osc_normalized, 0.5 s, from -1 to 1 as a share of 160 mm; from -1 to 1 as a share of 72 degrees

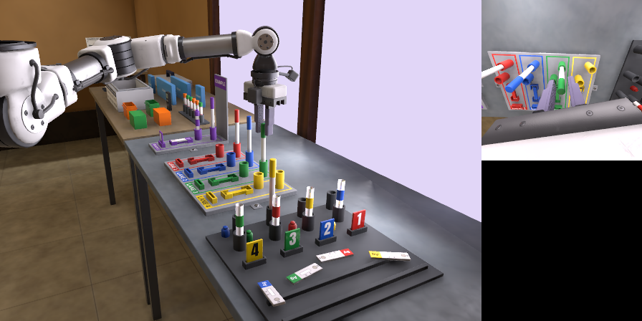R 816 5 946, 1 1 -100, 2 -100 -1, 25. Base. Camera 147 -703 1239, 60 72 -36, 77 -64 -1

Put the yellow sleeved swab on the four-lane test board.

[-0.002, -0.005, 0.170, 0.000, 0.000, 0.000, 0.46, 0.000, 0.000, 0.000]
